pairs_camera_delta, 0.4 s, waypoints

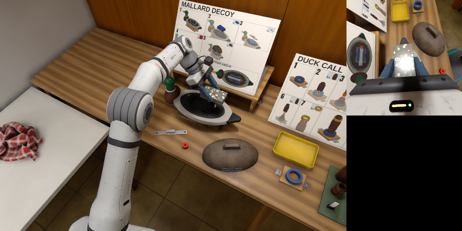R 158 -87 950, 59 70 40, -52 71 -47, 52. Base. Camera 900, -9 -59 -80

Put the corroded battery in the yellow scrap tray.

position x=+125 y=+65 z=-33 rotation rx=+0.0 ry=+0.2 rz=-0.1 grip=-12 | base forward=+0 left=+0 turn_left=+0.0
